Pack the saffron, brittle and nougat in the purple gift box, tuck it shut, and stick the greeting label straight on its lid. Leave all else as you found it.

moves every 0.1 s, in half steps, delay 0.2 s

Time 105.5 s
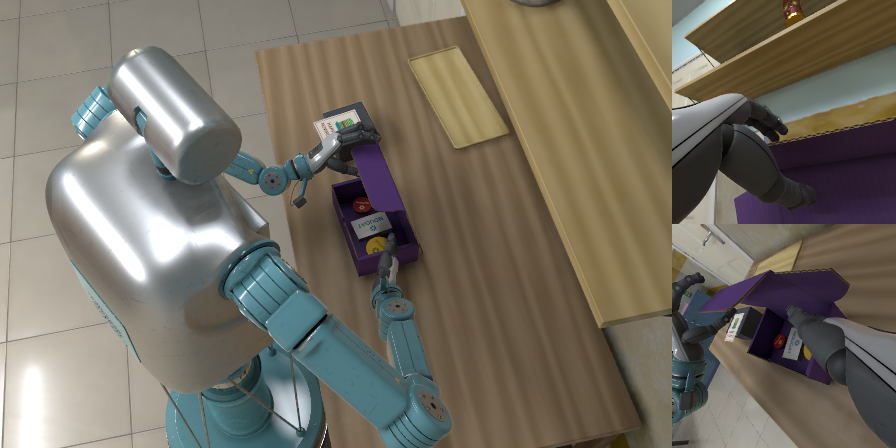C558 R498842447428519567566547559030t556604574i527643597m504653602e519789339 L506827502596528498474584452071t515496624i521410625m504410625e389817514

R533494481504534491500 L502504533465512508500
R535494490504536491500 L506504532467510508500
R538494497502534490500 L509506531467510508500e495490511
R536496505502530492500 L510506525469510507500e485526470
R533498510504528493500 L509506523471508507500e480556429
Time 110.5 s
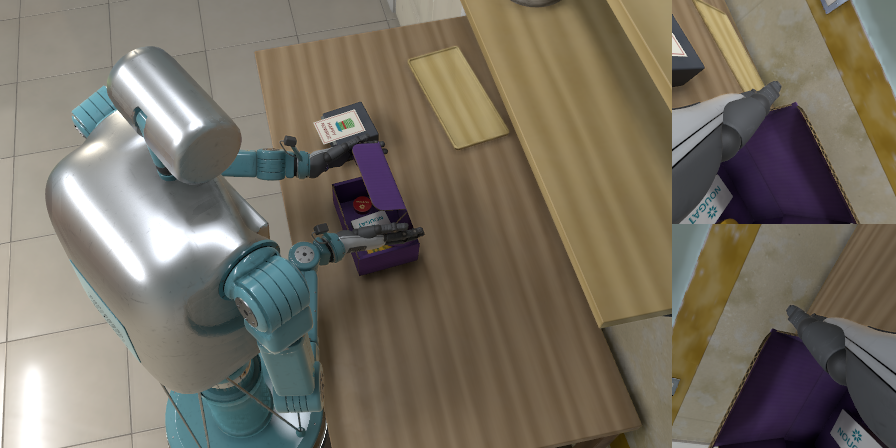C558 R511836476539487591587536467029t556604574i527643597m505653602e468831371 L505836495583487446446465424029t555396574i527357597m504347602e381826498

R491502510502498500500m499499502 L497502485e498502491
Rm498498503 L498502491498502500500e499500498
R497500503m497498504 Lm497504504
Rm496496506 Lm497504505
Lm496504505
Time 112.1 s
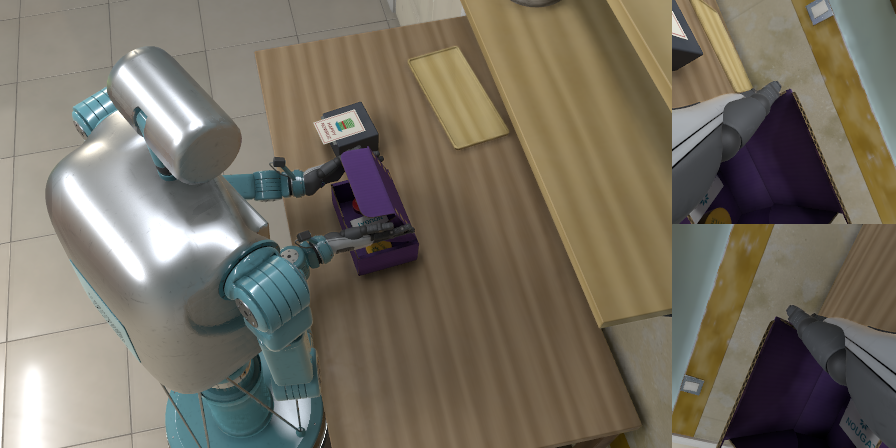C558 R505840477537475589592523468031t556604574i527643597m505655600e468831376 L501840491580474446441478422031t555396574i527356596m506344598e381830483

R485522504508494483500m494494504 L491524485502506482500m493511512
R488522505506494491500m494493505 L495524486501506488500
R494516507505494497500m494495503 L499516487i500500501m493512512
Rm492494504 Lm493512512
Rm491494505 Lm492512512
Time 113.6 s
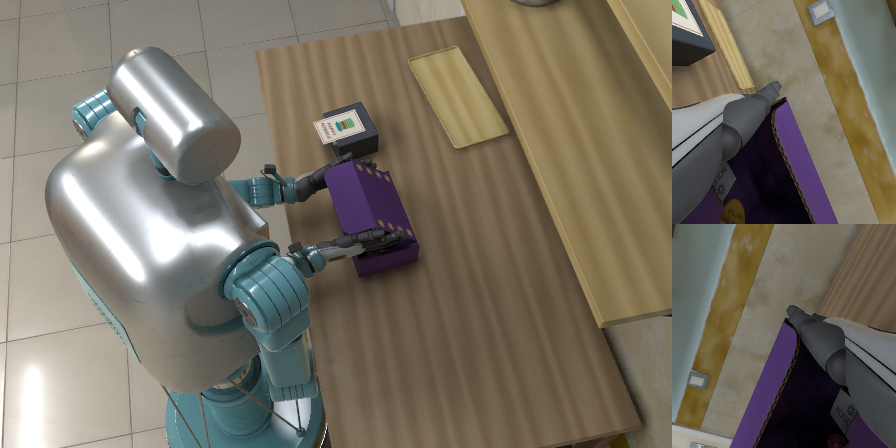C558 R500844474534476591593525472030t556604574i526643597m509654600e466831373 L495844490579475444438475425028t555396574i526358599m508348603e376829485

R494512492494472523500m484491509e533490450 L490510500493530521500i501498495m486509508
R494514492495470519500t501500500i501500500m483491509 L490512500494528517500i501497496m487512510
R491516494498472516500 L492516498495526513500i500499500m489512511
R491516494499476512500 L492516500495524511500i500501502m492509508e518462568
R501504480500486508500m491494505 L488504522m497505504e510462560
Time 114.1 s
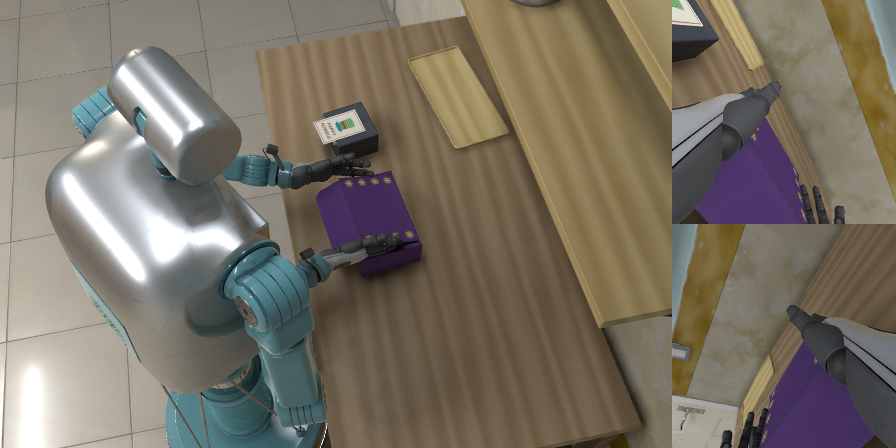C558 R499846471520487597592536486029t556604574i527643597m500653601e471829362 L493846492571486431431464437030t555396574i527355594m499348603e374823504

R509488463t499500500m493497502 L484488539497506503500m499499498
R517476447m496499501 L483476552m501497497
R521472441500498502500m500503498 L482468555502502500500m504500500
R524480459496488499500m505506495 L491470539514502503500m501496497e493460546
R525494483491476496500m509506494 L501476513526506504500m507493493e502460542
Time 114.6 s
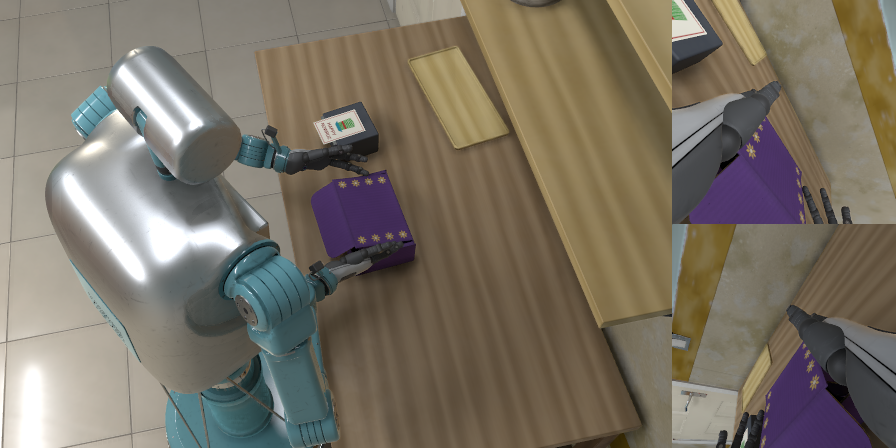C558 R500844463512488598592540494025t555604574i527643597m490644611e476825352 L489844499565487425428460444025t555396574i527357597m495355610e375814517

R530502497487470495500m511507493 L509478498534506506500m507492492e507462537
R529504501487470495500m509505494 L510478494535506507500
R527506500487470493500 L510478494535506507500
R526504502487468493500 L509478496538508505500
R528504503487468495500m501504496 L509478496538508505500
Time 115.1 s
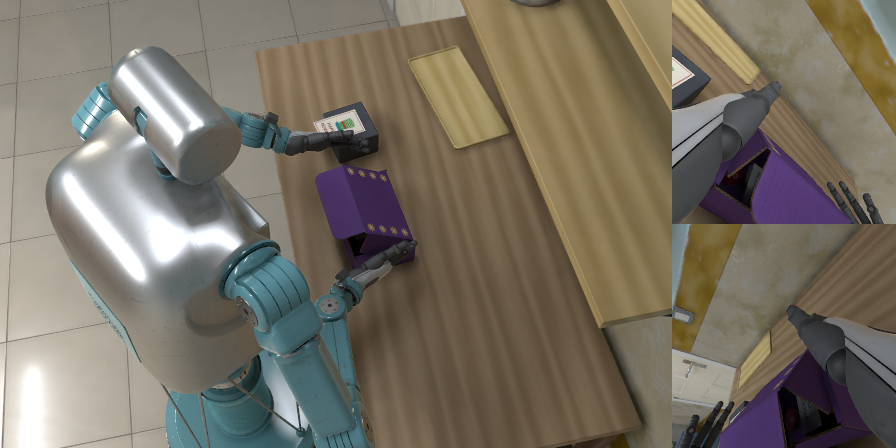C558 R506843459489497599592536511027t556604574i527643597m503650607e490816343 L489838502562511422427472438029t555396574i527357597m504347602e375803528

R526506502487470495500 L509478496535506507500
R524506502487470495500 L508478494535506507500
R524506504487468495500m500504495 L508478494535506507500
R525508506487468493500m500502497 L510478494535506507500
R525508506487468493500m500502497 L510478492535508507500
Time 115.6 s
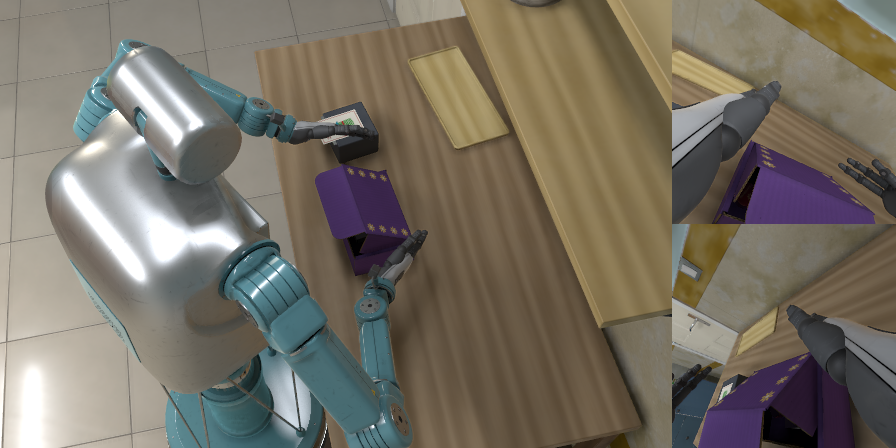C558 R512845460458511590587534536029t556604574i527643597m504652604e507805342 L492833500555543428424492436029t555396574i527357597m504347602e381788538

R523508506487468495500 L508478492537508507500e540440522
R521508505487470495500 L508478494537506507500e539442518
R519506505489472495500 L510480494535506507500e540448512
R516504504491478496500 L510480492535508507500
R508504502495486497500 L508482492532506506500
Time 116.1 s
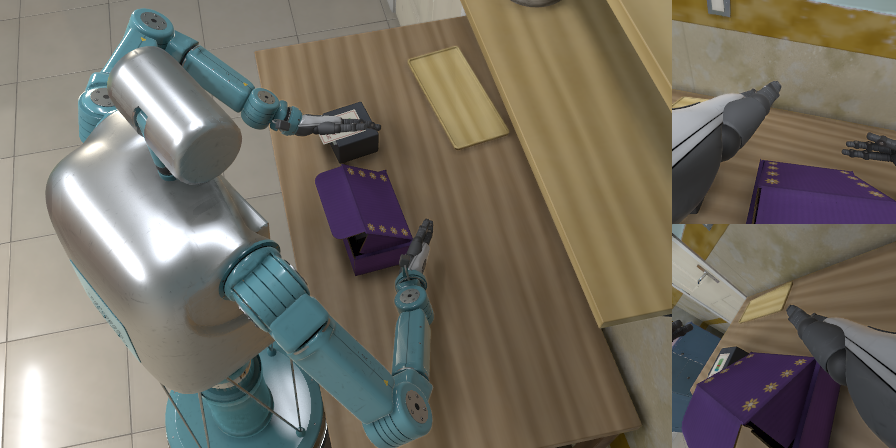C558 R517847461437522574576535554028t556604574i527643597m504651605e513803346 L494828499549566443420507440029t555396574i527357597m504347602e389776543

R502502500 L506484493528504505500
L503490495516504504500
L500496498506502501500
hold
hold
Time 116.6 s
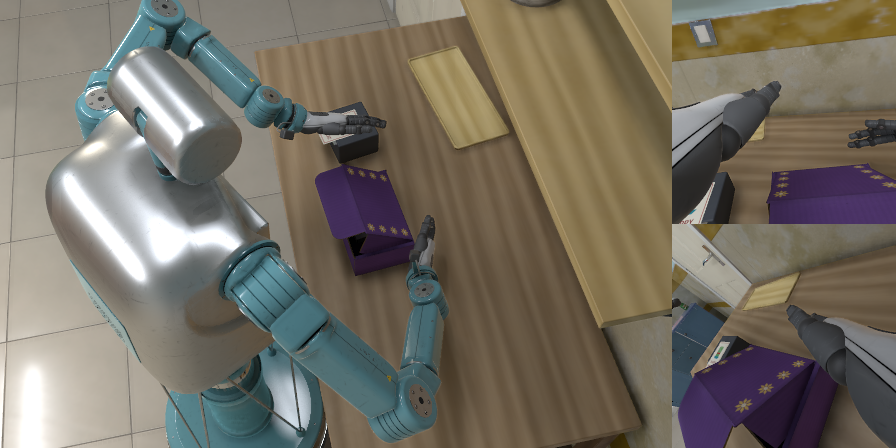C558 R518848461431525568572536560028t556604574i527643597m504651605e515803349 L495825498544579457417517446029t555396574i527357597m504347602e397766544

hold
Lt509506504i499504505m500501502
Lt523530519i497514514m500511510
Lt516560537i496523520m500524518
Lt484584545i496531521m500538519
Lt446587532i497522513m500535513
Lt445561514i498515508
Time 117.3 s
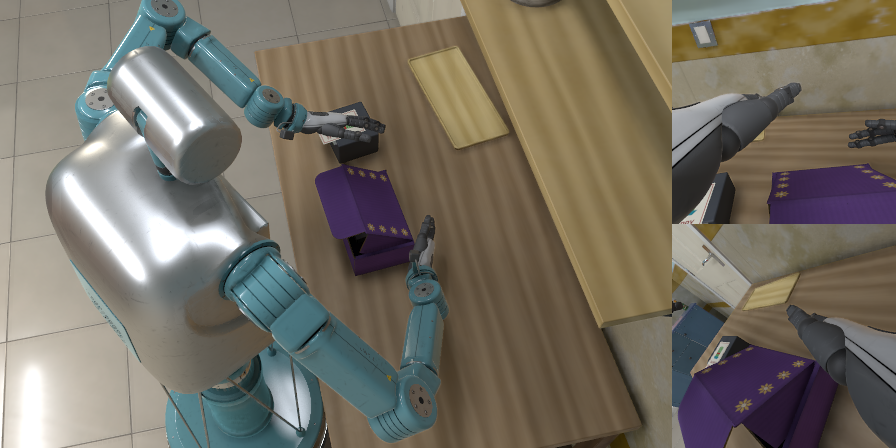C558 R518848461431525568572536560028t556604574i527643597m504651605e515803349 L495825498544579457417517446051t576435601i524374613m504364616e397766544

Lt466533500
Lt488514497
R501502502 L500500498t493500499i500503501m500503500
R501510515496492499500 L498500491506502501500t495491501i500507501m500508500
R501518529493484496500e518504544 L496500481514502501500t496485501i500511501m500512500
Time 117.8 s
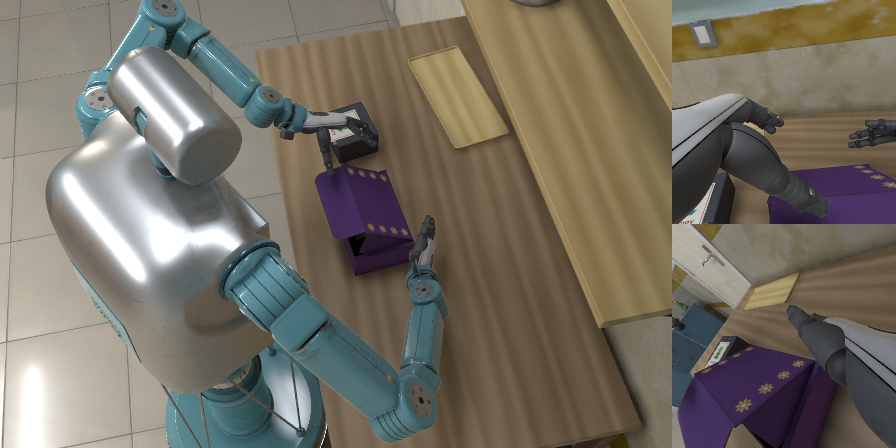C558 R518848461431525568572536560028t556604574i527643597m504651605e515803349 L495825498544579457417517446096t520510624i521395624m504393625e397766544

R500528541489476495500e521510565 L493502471522504503500t499487500i500509500m500513500
R497536547487470495500e518516578 L490502465526506504500t500490499m500512500
R487540546487468493500e513516581 L489502462528506505500t500496500i500506499m500511500
R478540540487470493500 L489504462530506505500t500496500i500508499m500505500
R473534524489476493500 L489508462530506505500i500503499m500504500e553492484
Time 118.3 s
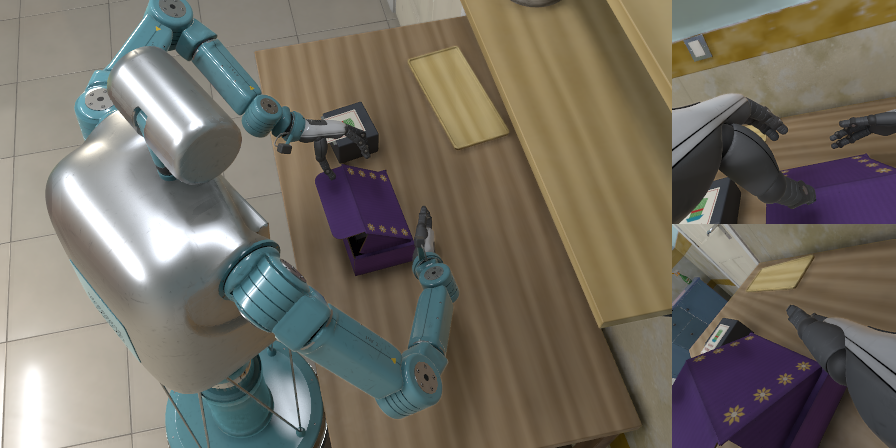C558 R517854469421532553562538569028t556604574i527643597m504651605e518805362 L493825493541585468415523452071t515494624i521408626m504408625e402765543

R474524512491482496500 L491510463528506505500t500499500i500499500m499500500
R479516501 L493514463528506505500t500495500i500501500m500503500
R482510498 L494520468528504505500t500499500m500501500
R489506495 L493522469528504505500
Rm500502497 L495524472528506505500t500502500
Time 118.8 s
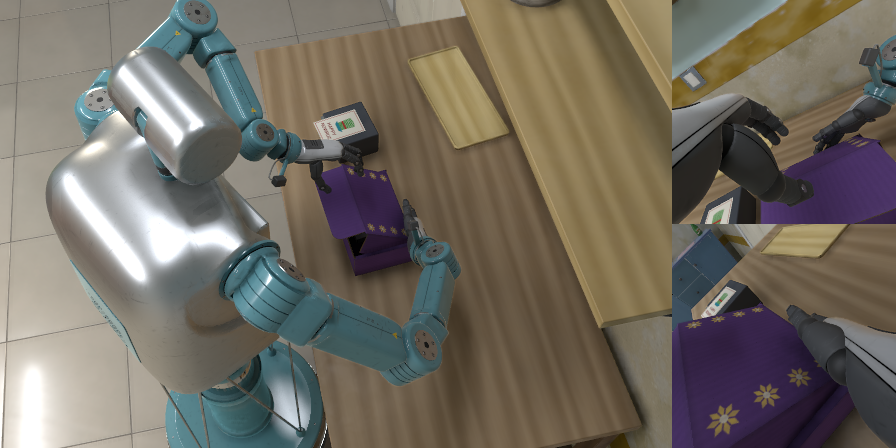C558 R511862474414539534549542576028t556604574i527643597m504651605e519807375 L490828484536593490412531463062t515491624i521413625m504415625e416765538

L498526481521504505500e542510471
Rm500502496 L500524490514502503500e530508478
Rm500503495 L503526497e515512487
Rm500503494 L504530499502502500500
L506528501
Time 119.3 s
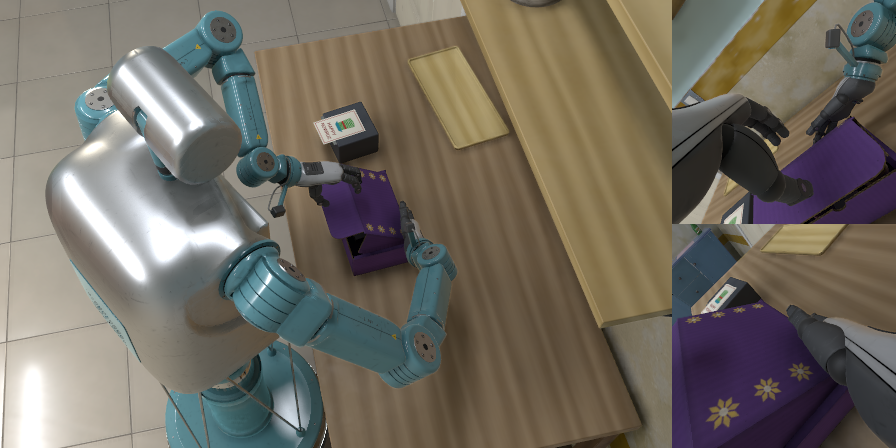C558 R509863474414539534549542576028t556604574i527643597m505651605e519808374 L489835479533594509410534474060t515490624i521415625m504416625e428769531

Rm500502497 L506526501500500500500
Rm500501500 L507524504
Rm500499502 L507524504
Rm500499502 L512524503
L514522503
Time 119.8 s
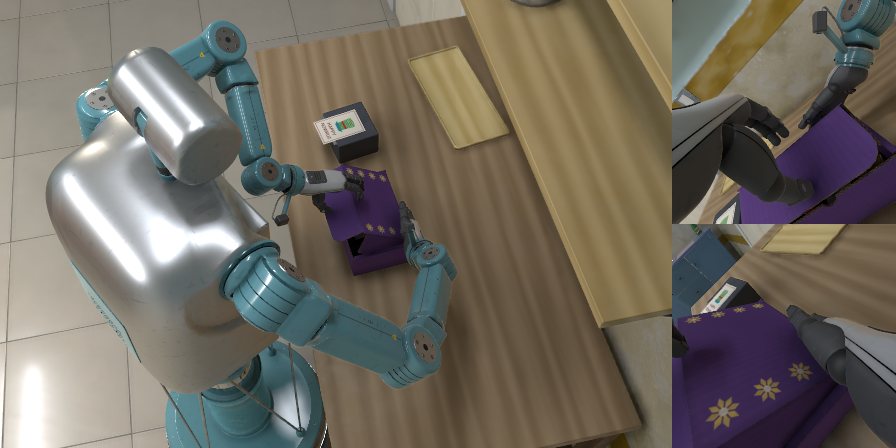C558 R509863474414539534549542576030t556604574i527643597m505655601e519808374 L491842479533594509410534474060t515491624i521415625m504416625e428774529

L516520504e506506491
Rm500498502 L517518504e508504492
Rm500497503 L519516507e506506493
Rm500498501 L519516507t500498500e506508493
Rm500501498 L521514507e506506493
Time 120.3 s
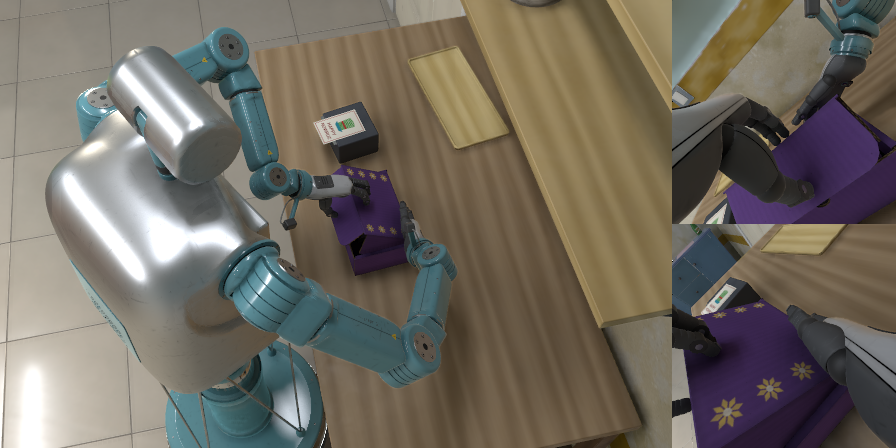C558 R510863474414539534549542576029t556604574i527643597m505653602e519808374 L495847480533594509410534474061t515492624i521415625m504416625e430776528

Rm500502497 L521514505t500497500
R498500500500498500500 L523512506
L523510506e499514496
Rm499499501 L519512507500500500500t501496500e495520497
Ri499500501 L513520505500500502500e495520497
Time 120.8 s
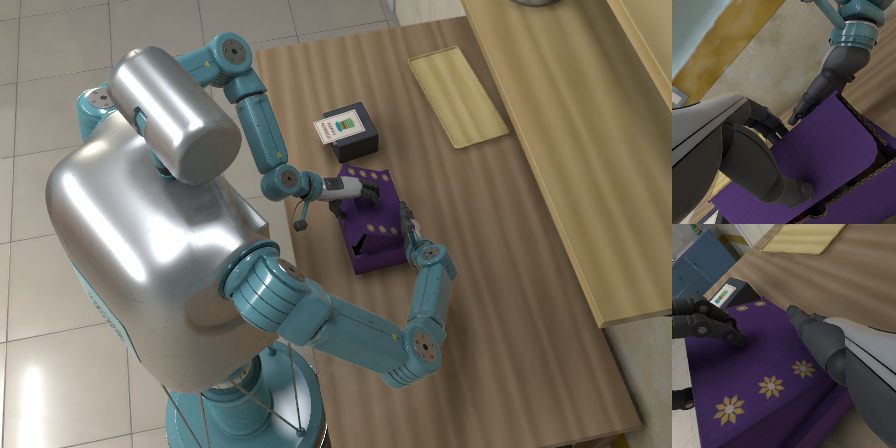C558 R510863473414539534549542576030t556604574i527644596m505653601e519808374 L500851481533594509409534474062t514492624i521415625m504416625e431777526

L507522504498500508500e499512494
Rm500499501 L504520501497500514500t501495500
Ri500499501 L504518501494500517500e505500497
Ri500498502m501499501 L502516500493500521500e500504498
Rm501499502 L500514500494500517500e498504500
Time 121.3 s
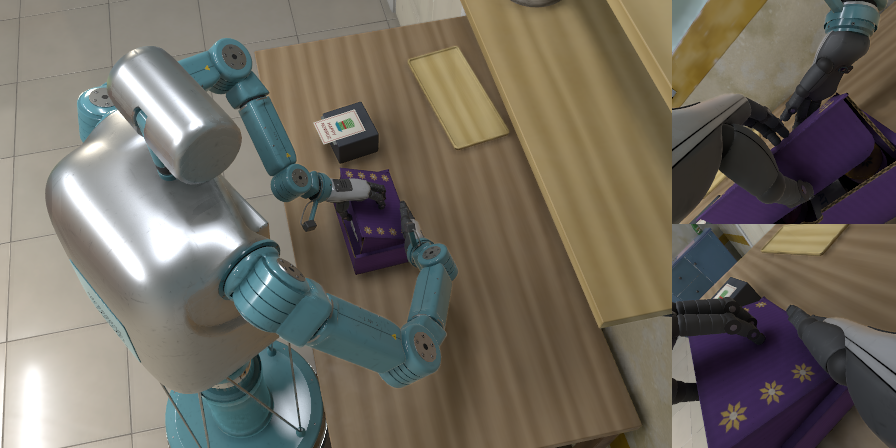C558 R510862474414539534549542576030t556604574i526645595m504652602e519808374 L503856482526596508407527474063t515493624i521415625m504414625e431780525

R496502501i500498502m501501500 Li500502501m500501501
Lt501491500i500505501m500503501
Ri500497502m500501499
Ri501499500 L496514499498500510500t501493500i500504500
Ri501498501 L494516499496502516500t500498500i500501500m500501500
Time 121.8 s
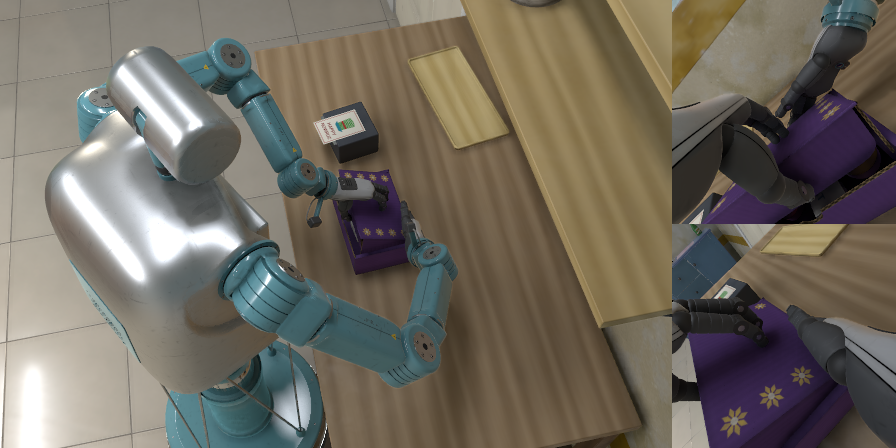C558 R510862474415539534550542576030t556604574i526644597m505653602e519808374 L503856482520598506406521473064t515494624i521416625m504413625e430781525

Ri501499500 L490516498495504521500t500501500i500499500m500499500
Ri501498500 L488518499494504525500t500502500i500498500m500498500
Ri501499498 L488520499493502527500t500501500i500498500m500498500e507492498
Ri501500497 L490520498494500523500t499499500i500498500m500498500e503502497
L490520498493500521500t499500500i500495500m500496500e503504497
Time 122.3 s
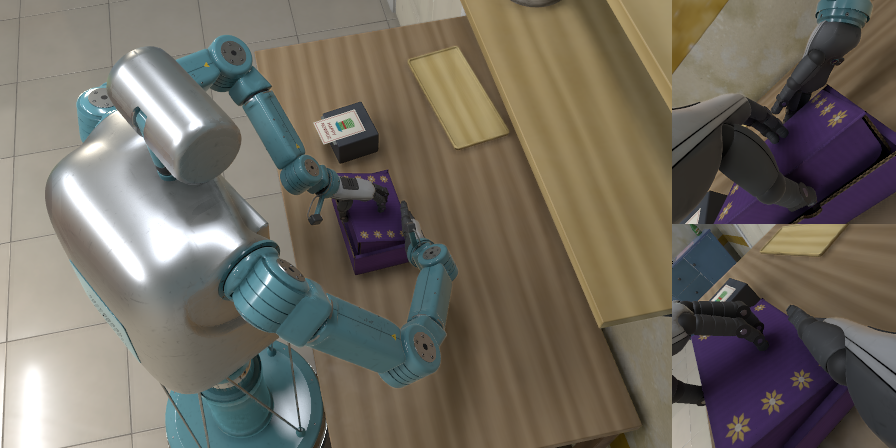C558 R510862474415539534550542576029t556604574i527643598m505653602e519808374 L502857482512599503404513475071t515498624i520414625m504411624e431778525

Ri500500499 L490514498496500516500t500506500i501488500m501490501e503500497
Ri499501500 L490510498497500512500t500510500i501488501m501487501
L490508498t501507500i501490500m501487501
L492508498499500506500t500502500i500498500m500490500
Ri500499502m499500500 L494512499500500502500t500498500i500501500
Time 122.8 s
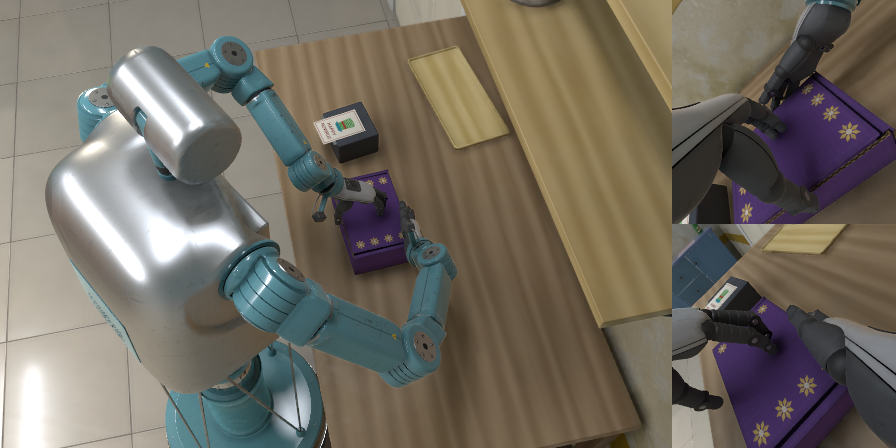C558 R509863474414539534549542576029t556604574i527643595m505653602e519808375 L499860481499600500403499475089t515505624i521401625m504402625e432779525

Ri500499503 L496514499i500502500
Ri500499502 L496518499500502500500m500497500
L496522499500500500500m500498500
Ri500500499 L496522499500500502500m500499501
Ri500500501
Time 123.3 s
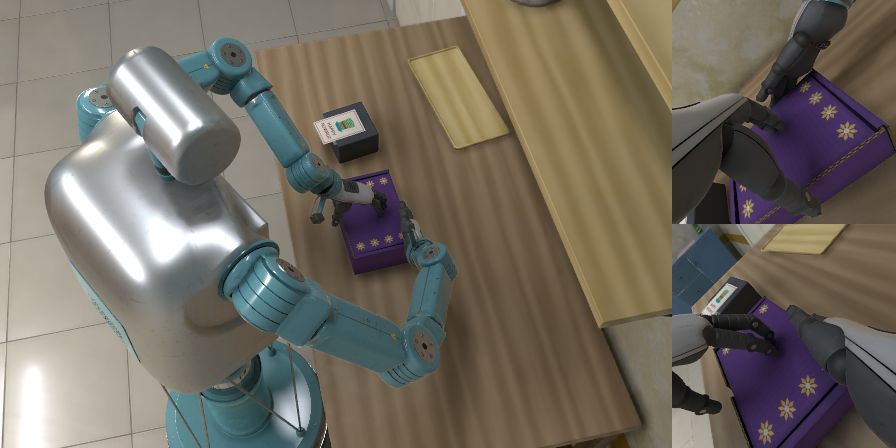C558 R509862474414539534549542576030t556604574i527644596m504654602e519808375 L499861481501600500403501475094t515506624i521400625m504395625e431780525

Rm501500500 Lm501500501
Lm501500502
R500500500500500500500i500500499 L494516501t500497500i500503500m501503501
R508486502500502500500i500499500 L494498501t500491500i500508500m500509501
R516468500502504500500i500500499m500499501 L493478502497500505500t500487500i500512500m500514501
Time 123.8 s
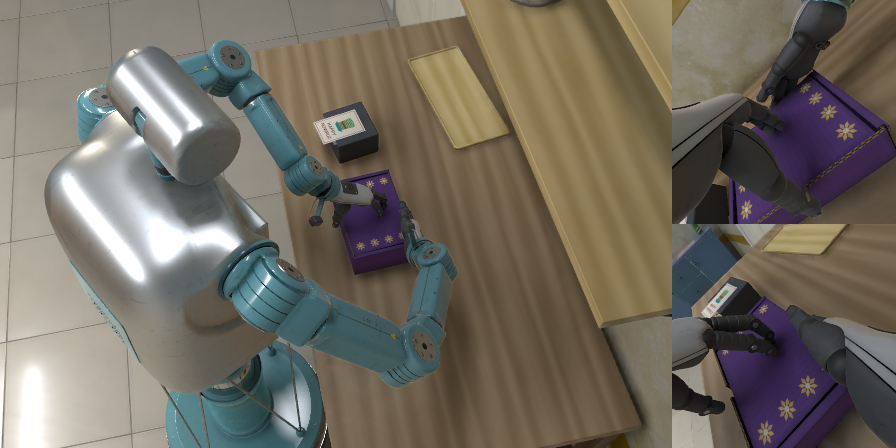C558 R510862474414539534549542576030t556604574i527645596m504654602e519808374 L499861481503600502403504475093t515506624i521400625m504396624e430781525

R516446483504510501500i500499501 L489468518500500498500t500488500i500512500m500513501
R503432464506518501500 L482470541505498489500t500487500i500512500m500512500e467480533
R479440443508520500500 L472476565507498479500t500487500i500512500m500512500e440490545
R457458432508518502500m500501499 L465480586509496471500t500494500i500510500m500512500e412500550
R447474438507514504500 L460486595510496467500t500497500i500505500m500511500e396510545
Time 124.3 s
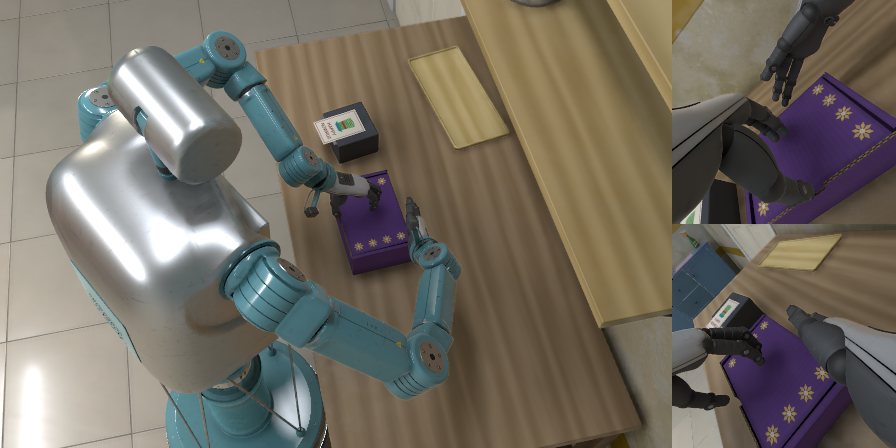C558 R512852470417538541555540573029t556604574i527644596m505653602e522803365 L496856486506600502404506475063t515491624i521415625m504411625e427778529

R451486449507510504500 L460494597510496465500t500498500i500503500m500505500e393516536
R470496470 L460508597510496465500t500497500m500504500e396524522
R488500489502502500500 L460520597510496465500t500501500m500501500e401530509
L456524596510496465500t500496500i500504500m500503500e407532500
L451524593511496464500t500499500i500501500m500501500e417530492
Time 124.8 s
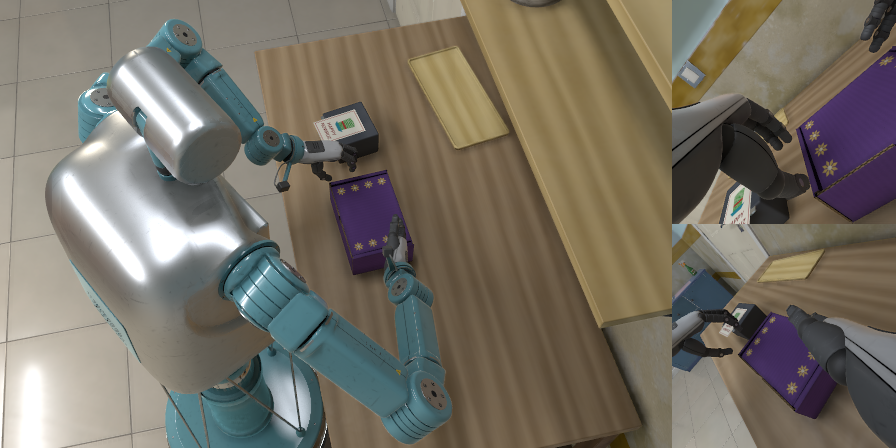C558 R501845456423534553563537568030t556604574i527643597m505654601e520794346 L487853514538592513412540473042t515482624i521425625m504425625e395782540

L445520590513494464500t500495500i500503500m500502500e431526489
L444518587512496466500t500499500i500498500m500499500e446522487
L449514576510498469500e464518489
L459510560508498475500t500501500e482514491
L475506533506498485500
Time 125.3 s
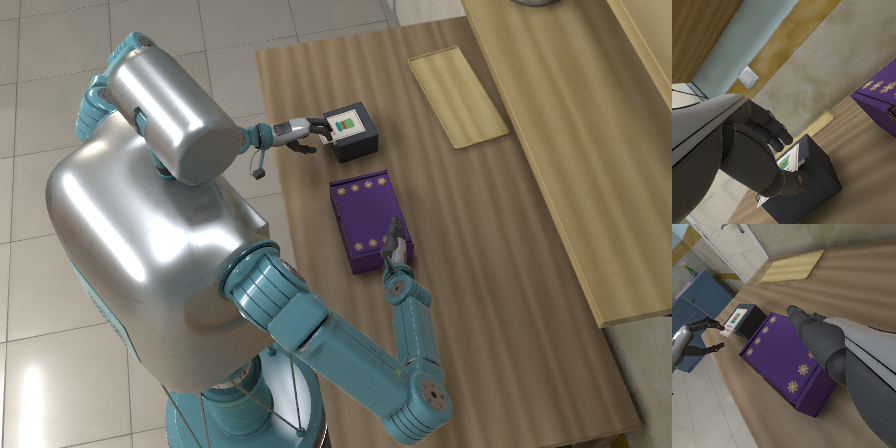C558 R501845456423534554563536568030t556604574i527643597m505654601e520794346 L474859539563574523430567475038t515480624i521427625m504426625e378789538

L493502511
hold
hold
L516510504t500497500i500502500m500502500
L531520508t500495500i500505500m500505500
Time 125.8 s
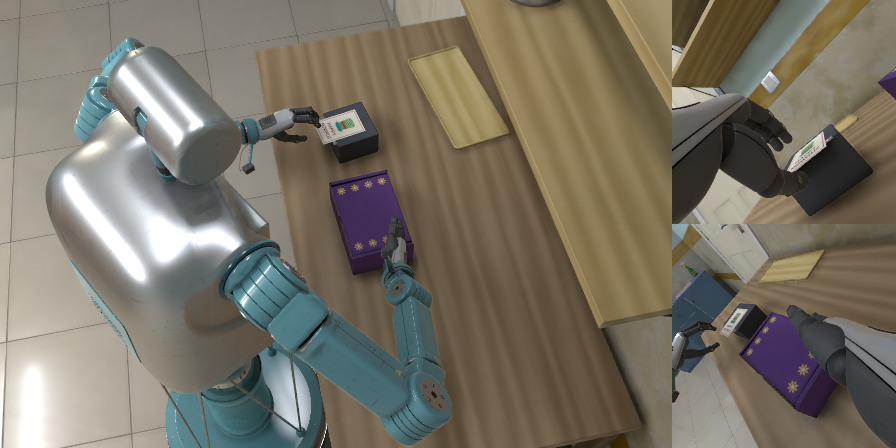C558 R501845456423534554563536568030t556604574i527643597m505654601e520794346 L469859545570567526437574477040t515480624i521426625m504426625e377790537

L537518509t500495500i500505500m500505500
L533510510500498500500t500495500i500505500m500505500
L517504506t500496500i500505500m500505500
L506502501t500496500i500505500m500505500
Lt500496500i500505500m500505500
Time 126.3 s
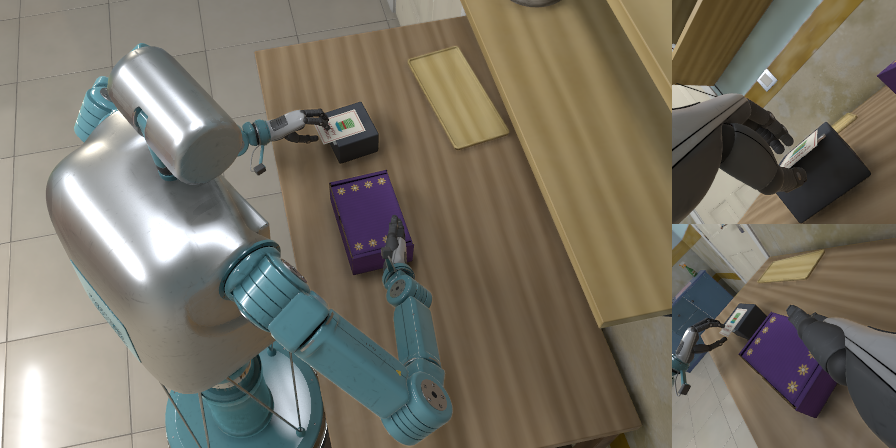C558 R501845456423534554563536568030t556604574i527643597m505654601e520794346 L476863547570567527438574476029t515475624i521431625m504431625e383794536

Lt500495500i500505500m500505500
Li500505500m500505500
Lt500496500i500505500m500505500
Lt500495500i500505500m500505500
Lt500495500i500506500m500506500
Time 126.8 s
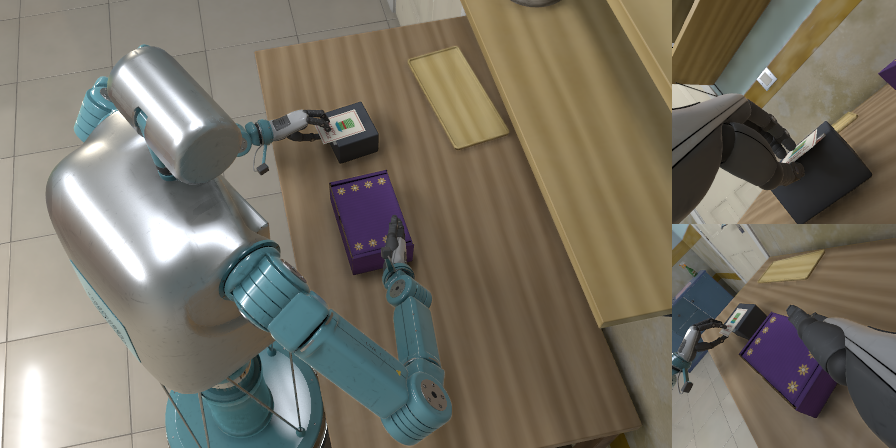C558 R501845456423534554563536568030t556604574i527643597m505654601e520795346 L477863547569567527438574476014t515469625i521439626m504439626e384794535

Lt500495500i500506500m500506500
Lt500495500i500506500m500506500
Lt500498499m500501499
Lt500494498i500504498m500502498
L500500500t501489496i499506497m500504497
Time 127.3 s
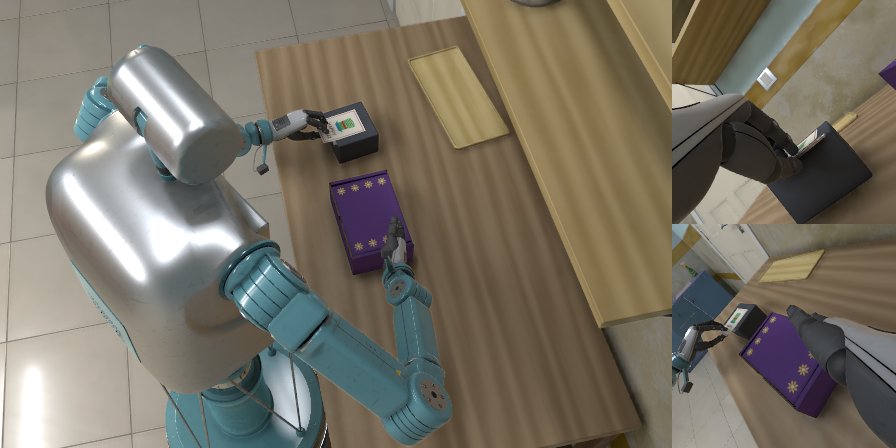C558 R501845456423534554563536568030t556604574i527643597m505654601e520795346 L477863547570567527438574476003t515464625i521446626m504446626e384794535

L500492500t501486495i499508496m500505498
L500482500t501489496i499509496
L500476500i500510496m501506498
L502470500
L505466503
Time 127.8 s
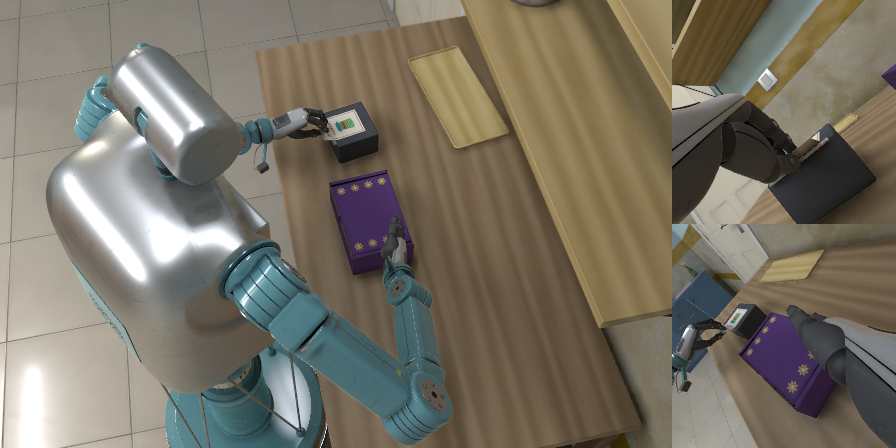C558 R501845456423534554563536568030t556604574i527643597m505654601e520795346 L478861547569567527437574476000t515459623i521447625m504446625e383793536

L510462502
L509458504m500505497e493474513
L510454502e493470513
L506448501
L502442500
